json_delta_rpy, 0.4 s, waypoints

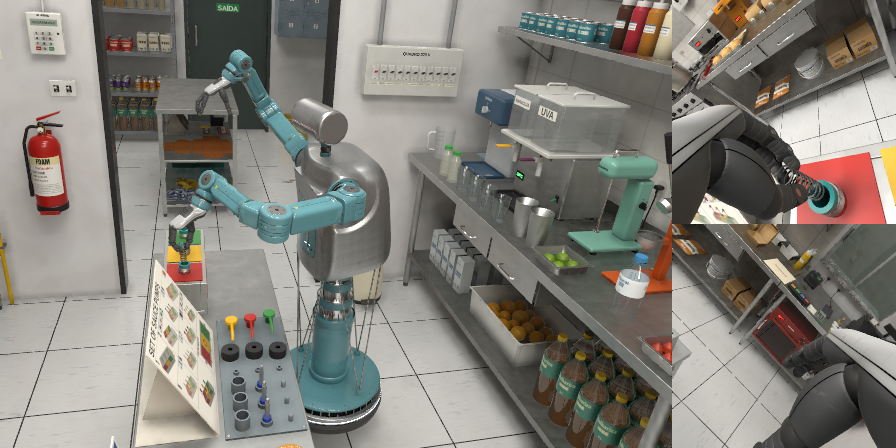R 403 -408 487, 0 0 -100, 100 0 0, 96, tips 15 -12 123, 21 106 124, 4 106 125. L 593 144 205, 0 0 -100, -91 -41 0, 12, tips 16 -33 124, 24 -62 125, 6 -59 125. Base. Camera 731 1739 1039, -34 -84 -42, -94 34 8

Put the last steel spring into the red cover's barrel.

{"right": {"position": {"x": 0.0, "y": -0.1, "z": 0.0}}, "left": {"position": {"x": -3.3, "y": 0.7, "z": -3.9}, "rotation": {"roll": 0.7, "pitch": -1.4, "yaw": 0.0}, "grip": 0.00, "thumb": {"thumb_x": 1.3, "thumb_y": -13.1, "thumb_z": -4.1}, "index": {"index_x": -1.1, "index_y": 5.9, "index_z": -1.8}, "middle": {"middle_x": -0.4, "middle_y": 7.4, "middle_z": -3.5}}, "base": {"forward": -0.1, "left": 0.1, "turn_left": 0.0}}
